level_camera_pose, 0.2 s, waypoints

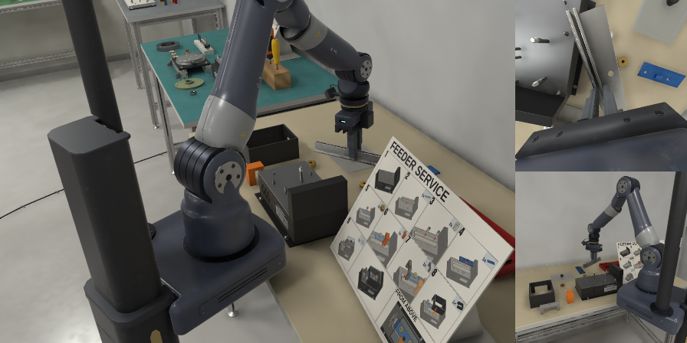R 187 630 1216, 1 100 0, 61 -1 79, 11. Base. Camera 1629, -5 48 88, 100 10 0
R547658554501600500561499579011 B500500500

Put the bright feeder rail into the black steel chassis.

R531657552500600500583500556000
